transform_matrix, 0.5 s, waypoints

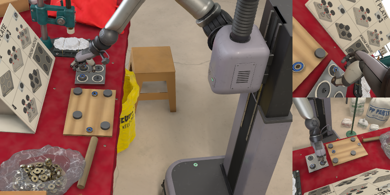R 565 -222 56, 1 -1 -100, 98 -19 1, 19, tips 14 18 91, 14 62 92, 5 36 62, -9 34 55. Base. Camera 586 1229 1322, -13 -71 -70, -99 14 4
matrix: 0.194 0.981 0.007 0.565 0.981 -0.194 -0.005 -0.222 -0.004 0.008 -1.000 0.056; gripper: 0.019; thumb: 0.014 0.018 0.091; index: 0.014 0.062 0.092; middle: 0.005 0.036 0.062; ring: -0.009 0.034 0.055
base: 0.000 0.000 0.000

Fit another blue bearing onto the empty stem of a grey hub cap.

matrix: -0.425 0.905 -0.001 0.541 0.905 0.425 -0.001 -0.165 0.000 -0.002 -1.000 0.062; index: 0.013 0.062 0.092
